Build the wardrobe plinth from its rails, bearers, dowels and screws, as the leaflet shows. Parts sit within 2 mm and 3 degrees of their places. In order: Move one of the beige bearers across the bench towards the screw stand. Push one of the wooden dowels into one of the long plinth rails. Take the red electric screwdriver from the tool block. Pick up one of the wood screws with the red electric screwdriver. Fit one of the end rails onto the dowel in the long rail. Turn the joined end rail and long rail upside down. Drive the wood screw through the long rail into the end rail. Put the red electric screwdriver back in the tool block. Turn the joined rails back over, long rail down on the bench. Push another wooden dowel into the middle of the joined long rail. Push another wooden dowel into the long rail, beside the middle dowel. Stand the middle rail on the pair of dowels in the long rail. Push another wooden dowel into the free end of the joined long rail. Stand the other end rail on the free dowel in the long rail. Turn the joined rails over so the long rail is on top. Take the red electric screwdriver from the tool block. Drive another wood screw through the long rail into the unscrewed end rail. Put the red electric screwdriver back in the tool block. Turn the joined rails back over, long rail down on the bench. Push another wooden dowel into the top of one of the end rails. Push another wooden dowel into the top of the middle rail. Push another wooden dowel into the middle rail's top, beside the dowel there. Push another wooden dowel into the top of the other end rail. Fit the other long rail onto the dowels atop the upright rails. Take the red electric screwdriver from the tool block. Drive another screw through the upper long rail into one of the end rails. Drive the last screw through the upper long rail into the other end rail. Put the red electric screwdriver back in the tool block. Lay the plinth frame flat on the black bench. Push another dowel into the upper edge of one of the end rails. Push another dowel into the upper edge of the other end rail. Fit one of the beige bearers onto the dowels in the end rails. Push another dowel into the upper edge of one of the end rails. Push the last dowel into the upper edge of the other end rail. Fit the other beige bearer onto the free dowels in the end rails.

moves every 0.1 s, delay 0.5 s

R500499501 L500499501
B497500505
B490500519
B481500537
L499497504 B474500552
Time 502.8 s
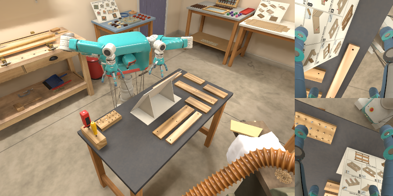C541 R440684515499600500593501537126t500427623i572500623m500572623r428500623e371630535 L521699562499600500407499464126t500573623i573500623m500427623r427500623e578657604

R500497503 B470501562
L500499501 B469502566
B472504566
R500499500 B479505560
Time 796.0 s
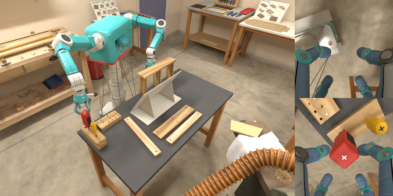C541 R403697454498600501444499417058t500465623i535500623m500536624r465500623e372620514 L508749638500600500600500508055t500534623i534500623m500465623r465500623e532656694

Rt500509500i491500500m500491500r509500500 L497492482481501479500
Rt500509497i486500495m500486495r514500495 L497491481480502478500
Rt500502500i497500500m500498500r503500500 L497491480479502478500
Rt500507498i490500496m500490496r510500496 L497491480478501477500
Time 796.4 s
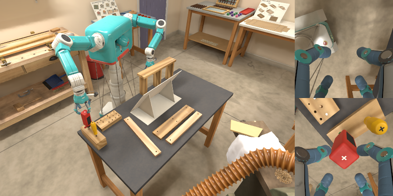C541 R403697454498600501444499417051t500468623i532500623m500533624r467500623e372620514 L508748636507600493599494508055t500534623i534500623m500465623r465500623e532656694

Rt500517491i477500486m500477486r523500486 L497491480479501477500
Rt500502499i496500499m500496499r504500499 L498491480479501477500
Rt500507496i489500494m500489494r511500494 L498492480479501477500
Rt500492505i510500506m500510506r490500506 L498492480479501477500
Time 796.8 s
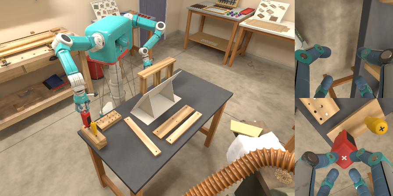C541 R403697454498600501444499417019t500483622i516500621m500516621r484500621e372620514 L508744627538584462592464513055t500534623i534500623m500465623r465500623e530666693

Rt500493504m500509505 L498492481480501477500e481524480
L498492482482501479500
L498493485485501483500e483521490
L499495490489500488500e486520500
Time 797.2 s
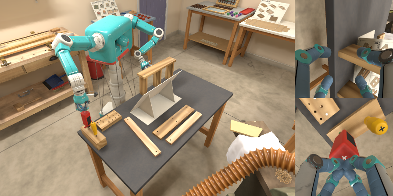C541 R403697454498600501444499417002t500491619i507500617m500507618r493500617e372620514 L508740618559556442579444525055t500534623i534500623m500465623r465500623e526676689

L500497495494500494500e492513502
hold
L499499500500500499500
hold
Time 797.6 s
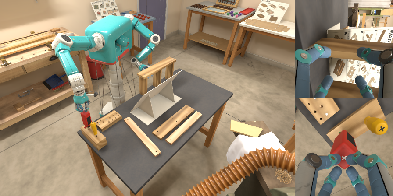C541 R403697454498600501444499417018t500484623i515500623m500516623r485500623e372620514 L507736609570511430556431545055t500534623i534500623m500465623r465500623e516689681

hold
L509499495
L518499488
L524499482
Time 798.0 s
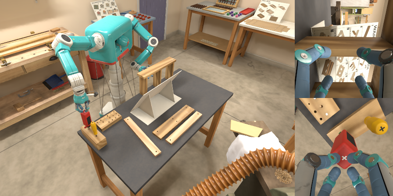C541 R403697454498600501444499417019t500483623i516500623m500516623r484500623e372620514 L507735607570500429551430550055t500534623i534500623m500465623r465500623e514693682

L526499478
L523499479
L518498483501499501500e499494491
L509499491e500495493
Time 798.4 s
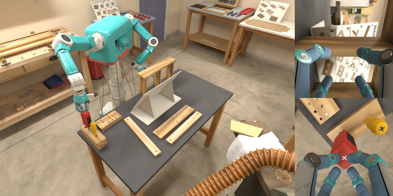C541 R403697454498600501444499417019t500483623i516500623m500516623r484500623e372620514 L508735606571499429550430550055t500534623i534500623m500465623r465500623e514692681

L502499497500500500500
R499499501
hold
Lt500497500i496500500m500504500r504500500
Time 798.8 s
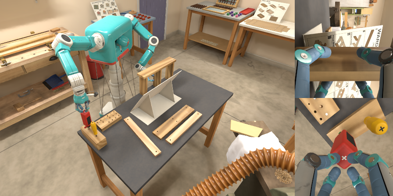C541 R403697454498600501444499417019t500483623i516500623m500516623r484500623e372620514 L520735596571500429550430551055t500534623i534500623m500465623r465500623e515689678

Lt500496500i495500500m500505500
L500498500i495500500r504500500
L501498499t500496500i495500500m500505500r504500500
L501499499t500496500i495500500m500505500r504500500
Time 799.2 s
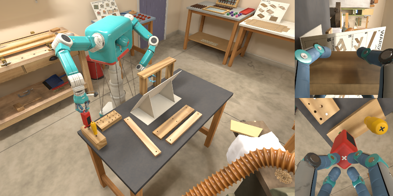C541 R403697454498600501444499417019t500483623i516500623m500516623r484500623e372620514 L521735595571500430550430551055t500534623i534500623m500465623r465500623e515689677

Lt500496500i495500500r504500500
L500499500t500496500i495500500m500505500r504500500
L501499499t500496500i495500500m500505500r504500500
Lt500496500i495500500r504500500
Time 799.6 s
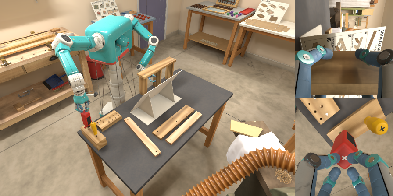C541 R403697454498600501444499417019t500483623i516500623m500516623r484500623e372620514 L521735595571500430550430551047t500531623i530500623m500470623r469500623e515689677

L500498499t500496500i495500500m500500501r504500500
L501498500t500496501i495500500m500499500r504500501
L501498500t500496501i495500500r504500501
L501499499t500496501i499500500r499500500
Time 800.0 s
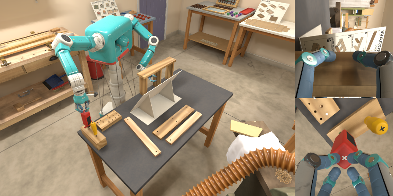C541 R403697454498600501444499417019t500483623i516500623m500516623r484500623e372620514 L522735594571500430550430551038t500526623i525500623m500474623r473500623e515689677

L501499499t500494500r499500499
L501499499t500497499i498500499m500501500r503500499
Lt500486492i478500488m500520491r524500489
Lt500476484i465500475m500535478r538500476
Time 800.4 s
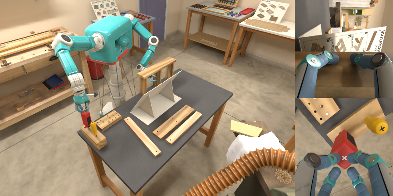C541 R403697454498600501444499417019t500483623i516500623m500516623r484500623e372620514 L522735594571500430550430550031t500521623i519500624m500476624r477500623e515689677

Lt500471478i460500465m500540468r543500465
Lt500470475i459500460m500541464r544500460
L499497500t500470475i458500458m500542463r545500458
L499485500499500501500
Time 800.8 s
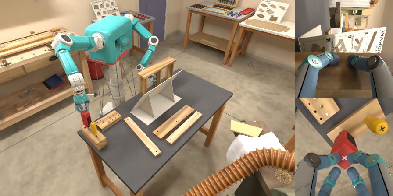C541 R403697454498600501444499417019t500483623i516500623m500516623r484500623e372620514 L523735593571500430550430551027t500517624i517500623m500476623r477500623e515689677

L499471500496500503500t500471476r545500460
L500456499490500508500
L499449499485500514500e514481510
L498448499482500518500e512483509
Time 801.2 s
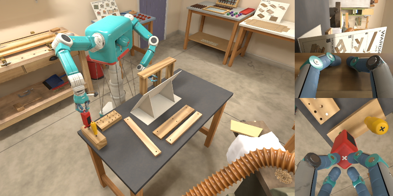C541 R403697454498600501444499417019t500483623i516500623m500516623r484500623e372620514 L523735593571500430550430550021t500514622i515500622m500479622r479500623e515688677

L498452499481500518500e510488511
L498458499481500518500e507494511
L498463500481500519500e504498510
L498470500481500519500e502502510
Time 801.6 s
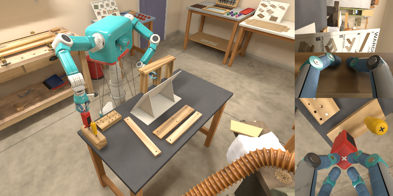C541 R403697454497600501444499417019t500483623i516500623m500516623r484500623e372620514 L523726593571501429555436554021t500514621i515500622m500479622r479500623e519684679

L498474500481500518500e500505508
L498477500481500517500e499507507
L498480500482500517500e498509507
L498483500482500518500e497511507
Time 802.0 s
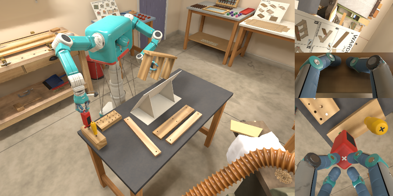C541 R403697454497600501444499417019t500483623i516500623m500516623r484500623e372620514 L522705592571501430569476569021t500514621i515500622m500479622r480500623e524679685

L498485500482500518500e496512506
L499487500482500517500e495513506
L499489500482500517500e493514505
L498492501482500517500t500471477m500542461r544499459e492515505
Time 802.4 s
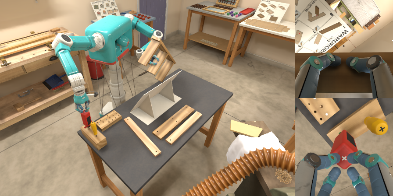C541 R403697454497600501444499417019t500483623i516500623m500516623r484500623e372620514 L522695592571501429569517570021t500514621i515500622m500479622r480500623e523682689

L498493501482500517500e491516505
L499495500482500517500e490517505
L499497500482500517500e489517505
L499501501482500517500i459499459r544499459
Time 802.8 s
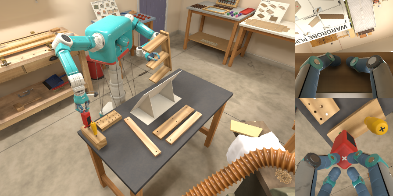C541 R403697454497600501444499417019t500483623i516500623m500516623r484500623e372620514 L522690592571501429559555560021t500514621i515500622m500479622r480500623e521688691

L499502501482500517500
L500504501482500517500e486518506
L500506502482500517500e486517506
L500509502482500517500e484518506
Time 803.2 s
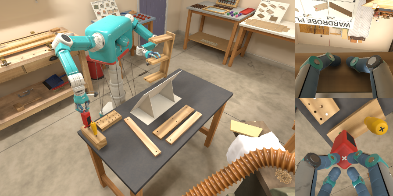C541 R403697454497600501444499417019t500483623i516500623m500516623r484500623e372620514 L522689592571501429538583540022t500514621i515500622m500479622r480500623e516696694

L500511501482500517500e482518506
L500515501482500517500e480518507
L500520501482500517500t500472478i459499459r544499460e478519508
L500526502481500518500e476519508
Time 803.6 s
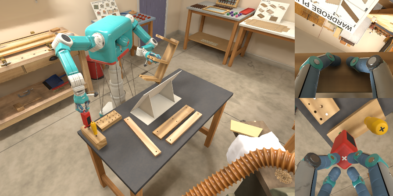C541 R403697454497600501444499417019t500483623i516500623m500516623r484500623e372620514 L522691592571501429516597517021t500514621i515500622m500479622r480500623e511703695

L500531502481500517500e474518508
L500535502482500517500e474517507
L501534502483500516500e476514505
L500528502486500513500e481510503
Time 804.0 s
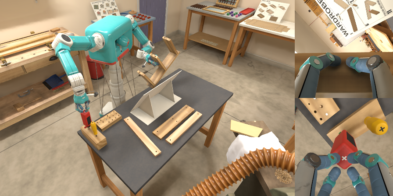C541 R403697454497600501444499417019t500483623i516500623m500516623r484500623e372620514 L523699593571500430484598485021t500514621i515500622m500479622r480500623e500713699

L499519501490500509500
L499508501495500505500i459499459r544499459
hold
Li459499459r544499459
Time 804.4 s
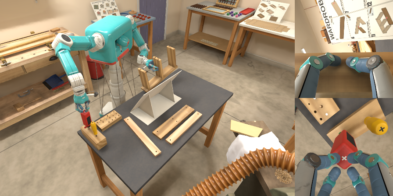C541 R403697454497600501444499417019t500483623i516500623m500516623r484500623e372620514 L524714593571500430460582458021t500514621i515500622m500479622r480500623e488721702

L499497500i459499459r544499459
L499497500i459499459r544499459
L499498499i459499459r544499459
L498502496500497499500i459499459r544499459
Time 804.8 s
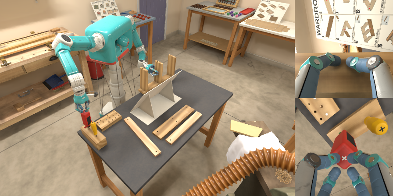C541 R403697454497600501444499417019t500483623i516500623m500516623r484500623e372620514 L524722593572499430450570449021t500514621i515500622m500479622r480500623e485722703

L497507495500496499500t500472479i459499459r544499459
L497510497500498500500i459499459m499543460r544499459
L498511500i459499459m499543460r544499459
L499509501i459499459m499543460r544498459
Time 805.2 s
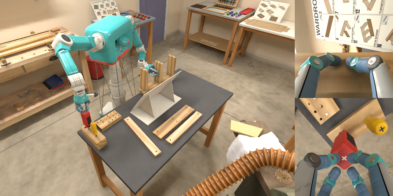C541 R403697454497600501444499417019t500483623i516500623m500516623r484500623e372620514 L524722593572499430451570449021t500514621i515500622m500479622r480500623e485722703

L499507501i459498459m499543460r544498459
L499505500i459498459m499543460r544498459
L499504501i459498459m499543460r544498459
Li459498459m499543460r544498459
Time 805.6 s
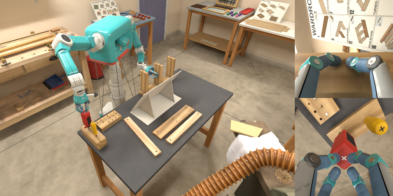C541 R403697454497600501444499417019t500483623i516500623m500516623r484500623e372620514 L523727592574499433453571447021t500514621i515500622m500479622r480500623e482723699

Li459498459m499543460r544498459
Li459498459m499543460r544498459
Li459498459m499543460r544498459
L499502502i459498459m499543460r544498459
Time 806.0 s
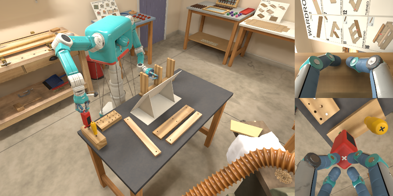C541 R403697454498600501444499417019t500483623i516500623m500516623r484500623e372620514 L523730592574498433454571447021t500514621i515500622m500479622r480500623e481723699

L499504502i459498459m499543460r544498459
L499505502t500473480i459498459m499543460r544498459
Li459498459m499543459r544498459
Li459498459m499543459r544498459
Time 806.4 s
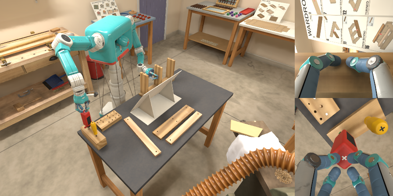C541 R403697454498600501444499417019t500483623i516500623m500516623r484500623e372620514 L523730592574499433454571448021t500514621i515500622m500479622r480500623e481723699

Li459498459m499543459r544498459
Li459498459m499543459r544498459
R503498502501498500500 L499506502t500482489i470498479m499531479r532498479
R512496507502493501500 Lt500497499i494500498m500506498r507500498
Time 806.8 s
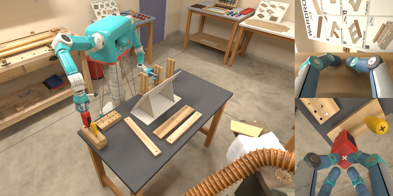C541 R403697454498600501444499417019t500483623i516500623m500516623r484500623e372620514 L523730592574498433454571447021t500514621i515500622m500479622r480500623e481723699

R523496514503487503500 L498506503t500501500i501500500m500499500r499500500
R534500522505480504500 Lt500502500i503500500m500498500r498500500
R538509528506476503500 L496506505t500503499i503500499m500497499r497500499
R536520532505476501500 L491504510t500507500i508500500m500495500r495500500
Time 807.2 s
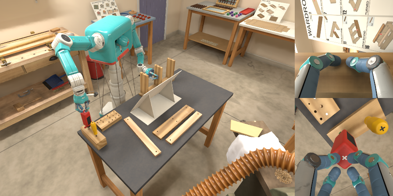C541 R403697454498600501445500417019t500483623i516500623m500516623r484500623e372620513 L523730592574498433454571447021t500514621i515500622m500479622r480500623e481723699

R529532534504477499500 L484501515t500518500i518500500m500485500r486500499
R518541531502480496500 L477500520t500517501i515500501m500489501r488500500e490505520
R506548524499485494500 L475499522t500510501m500495500r494500500e489505522
R494548513496492494500 L479499519e490504519
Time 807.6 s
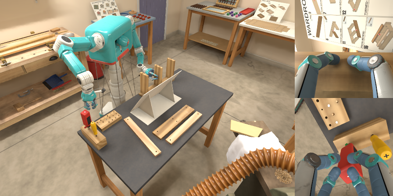C541 R416698463492599506469503405019t500483623i516500623m500516623r484500623e374624511 L523732592574499433453571447029t500518622i518500623m500476623r476500623e480724700

R488543505496497495500 L486499513i501500500
R488533501496499496500 L493499506
R491521500
R495508500499500499500 L500499500
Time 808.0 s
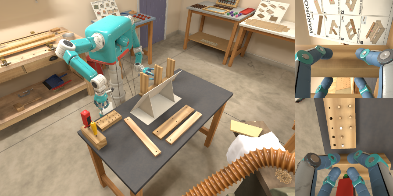C541 R425716475494600506499506400019t500483623i516500623m500516623r484500623e376628509 L514732600574499433453571447057t500535623i534500623m500465623r465500623e476726708

hold
hold
R500499500
hold
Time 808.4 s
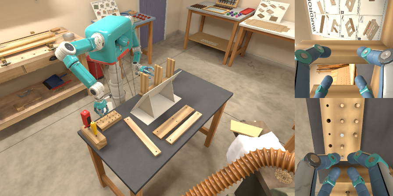C541 R421730477500600501502501400019t500483623i516500623m500516623r484500623e376631508 L510732604574499433453571447056t500535623i534500623m500465623r465500623e474727711

R500502500
R499511500
R499522501
R499530501
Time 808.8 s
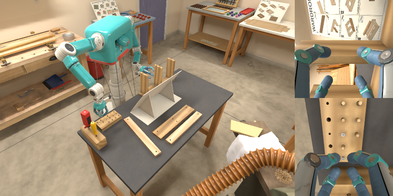C541 R421731477500600501502501400019t500483623i516500623m500516623r484500623e376631508 L510732604574499433453571447056t500535623i534500623m500465623r465500623e474727711

R499531500
R499526501
R499518501
R499508501499500500500
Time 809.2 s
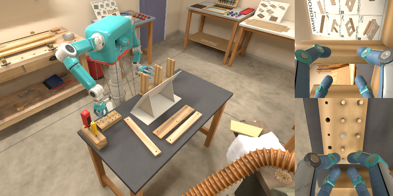C541 R420737477500600501502501400019t500483623i516500623m500516623r484500623e377635507 L510732604574499433453571447056t500535623i534500623m500465623r465500623e474727711

hold
hold
hold
Rr499500500
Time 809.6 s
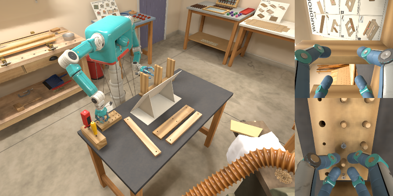C541 R420748477500600501502501400019t500483623i516500623m500516623r484500623e378643505 L510732604574499433453571447056t500535623i534500623m500465623r465500623e474727711

Rm500501500
hold
hold
hold
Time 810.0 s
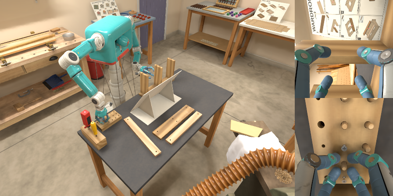C541 R420749477500600500502500400019t500483623i516500623m500516623r484500623e378643505 L510732604574499433453571447056t500535623i534500623m500465623r465500623e474727711

hold
Ri501500500
hold
hold
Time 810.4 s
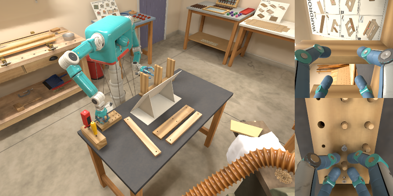C541 R420749477500600500502500400020t500483623i516500623m500517623r483500623e378643505 L510732604574499433453571447056t500535623i534500623m500465623r465500623e474727711

hold
R500500500t500505500i495500500m500495500r504500500
hold
R500501500t500505500i495500500m500495500r505500500
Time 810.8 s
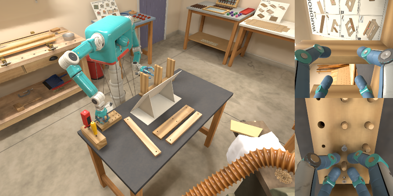C541 R420749477500600500502500400020t500483623i517500623m500517623r483500623e378643505 L510732604574499433453571447056t500535623i534500623m500465623r465500623e474727711

Rt500505500i495500500m500495500r505500500
R499502500t500505500i495500500m500495500r505500500
R499500500t500505500i495500500m500495500r505500500
R499487501t500499500i500500499m500499500r505500500
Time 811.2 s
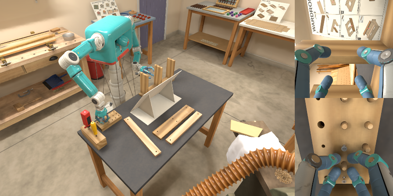C541 R420749477500600500502500400014t500487623i514500623m500514623r486500623e378644505 L510732604574499433453571447056t500535623i534500623m500465623r465500623e474727711

R502471502501501500500t500505497i493500496m500492496r507500496
R514459509503502499500t500510494i486500492m500485491r514500491
R527458520505502498500t500510494
R539463529507503497500
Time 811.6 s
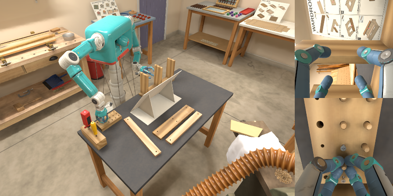C541 R420748477500600500502500400005t500491623i510500624m500510624r490500623e379644505 L510732604574499433453571447056t500535623i534500623m500465623r465500623e474727711

R547469534508504497500t500509494i487500492m500485490r513500491
R549471538509503497500t500510494i486500491m500484490r514500491
R549472539509503498500r515500491
R548472541508502498500i486500491m500484490r515500491
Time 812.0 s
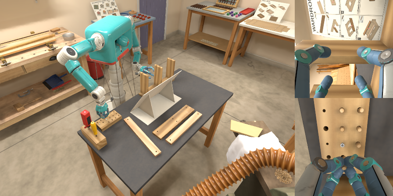C541 R426734481502600504500504400003t500493623i508500623m500509623r492500623e377635507 L510732604574499433453571447056t500535623i534500623m500465623r465500623e474727711

R547472543507501499500t500511494i485500491m500483489
R545471544506500500500r516500490
R543470545505500501500
R540469547504499501500t500511493m500482489e537510496
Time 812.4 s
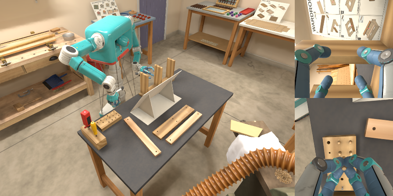C541 R444722495506599514496515401002t500493622i508500622m500509623r492500622e380635506 L510732604574499433453571447056t500535623i534500623m500465623r465500623e474727711

R537468549503498501500t500512493i484500490m500482488r517500489e542507498
R534467551500498502500e544509500
R531467552498497503500e550507503
R526468555495497503500e556502508
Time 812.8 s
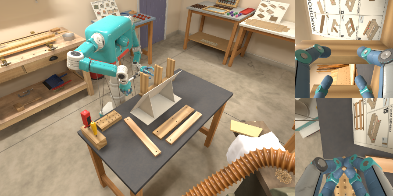C541 R467709516506597524494524403002t500493623i508500622m500509623r492500622e393644502 L510732604574499433453571447056t500535623i534500623m500465623r465500623e474727711

R522469558491497502500e558496513
R515481560486497501500e559493520
R510495557483498500500e559495525
R505511537488499500500e539502519
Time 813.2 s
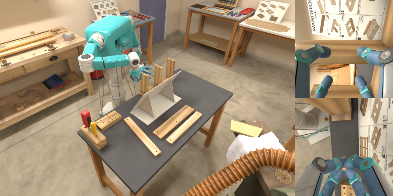C541 R480697535503597525496525403002t500493622i508500622m500509623r492500622e407646501 L510732604574499433453571447056t500535623i534500623m500465623r465500623e474726711

R501520516495500500500
R499516503
hold
hold
